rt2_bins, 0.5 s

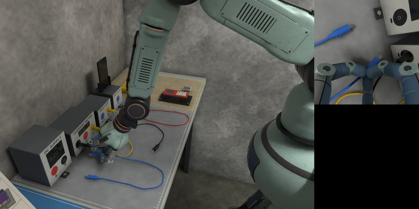R 569 79 35, 52 12 -84, 61 -75 27, 2, tips 0 -9 133, 7 4 129, -8 7 133. Base. Camera 210 597 625, 25 -80 -54, -95 -30 0

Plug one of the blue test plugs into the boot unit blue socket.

0 121 54 157 130 129 99 255 128 129 127 128 128 128 128 128 128 128 128 128
